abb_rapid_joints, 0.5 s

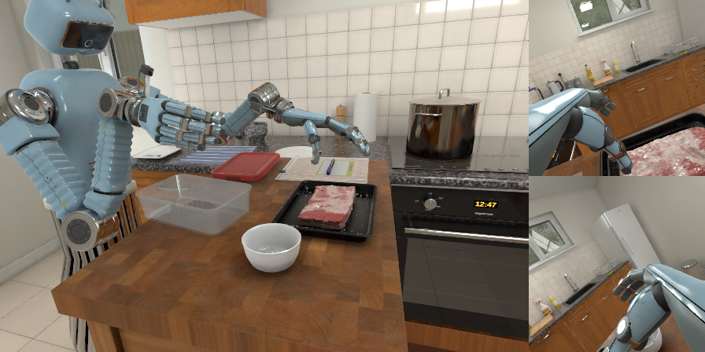R joints 34 11 -8 141 -23 -95 93, 549 -167 239, 79 53 -32, 57 -82 7, 108, tips 16 23 126, 25 155 127, 7 155 127, -11 156 122, -28 156 103. L joints 61 28 -25 80 29 -60 45, 744 42 113, 15 -35 -92, -99 3 -17, 103, tips 16 -59 127, 26 -176 117, 6 -181 122, -14 -177 115, -33 -165 94. Torso joints 390. Camera 847 -725 339, -31 89 -33, 95 31 -6
T_ROB_R: MoveAbsJ [34.5,10.8,-7.9,141.1,-23.0,-94.6,92.6], vmax, fine, tool0;
T_ROB_R: g_MoveTo 108.0;
T_ROB_R: Set_thumb [16.1,22.8,126.3];
T_ROB_R: Set_index [24.9,155.3,127.3];
T_ROB_R: Set_middle [6.5,155.1,127.3];
T_ROB_R: Set_ring [-11.4,155.8,122.5];
T_ROB_R: Set_little [-28.0,155.9,103.0];
T_ROB_L: MoveAbsJ [60.9,28.1,-24.9,79.5,29.5,-59.9,44.8], vmax, fine, tool0;
T_ROB_L: g_MoveTo 103.4;
T_ROB_L: Set_thumb [16.0,-58.7,127.5];
T_ROB_L: Set_index [26.2,-175.7,116.9];
T_ROB_L: Set_middle [5.9,-181.4,122.5];
T_ROB_L: Set_ring [-13.7,-176.7,114.8];
T_ROB_L: Set_little [-33.1,-164.6,94.4];
Set_torso [389.6];

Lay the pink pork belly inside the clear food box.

T_ROB_R: MoveAbsJ [34.3,10.9,-7.9,141.0,-22.9,-94.5,92.6], vmax, fine, tool0;
T_ROB_L: MoveAbsJ [68.1,23.4,-29.4,72.7,35.3,-64.8,44.1], vmax, fine, tool0;
T_ROB_L: Set_thumb [15.9,-58.8,127.5];
T_ROB_L: Set_index [26.2,-175.8,116.8];
T_ROB_L: Set_ring [-13.3,-176.1,115.6];
T_ROB_L: Set_little [-33.3,-165.2,93.9];
